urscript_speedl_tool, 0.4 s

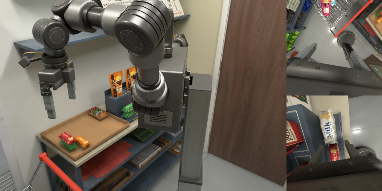R 163 792 1866, 11 98 17, 82 0 -57, 66. L -239 348 634, 0 100 0, 21 0 98, 110. Base. Camera 1822, 0 45 89, 100 0 0

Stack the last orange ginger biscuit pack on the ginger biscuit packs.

speedl(in_tool([-0.279, -0.017, -0.041, 0.08, -0.06, -0.43]), a=5) # right
rq_move(108) # right
speedl(in_tool([0.000, 0.000, 0.000, 0.00, 0.00, 0.00]), a=5) # left
rq_move(0) # left
set_base([0.000, 0.000, 0.000])
